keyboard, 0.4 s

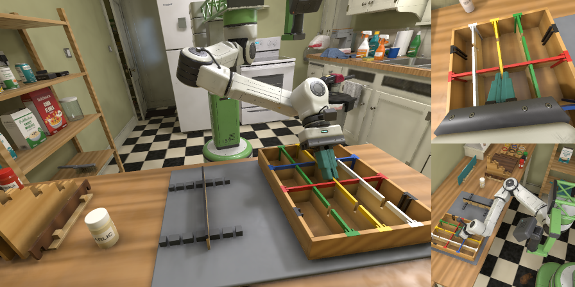R 263 329 399, 6 75 -66, -100 0 -9, 4. Base. Camera 1247, -4 47 88, 100 8 0

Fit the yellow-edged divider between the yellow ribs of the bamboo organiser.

> r1 z13
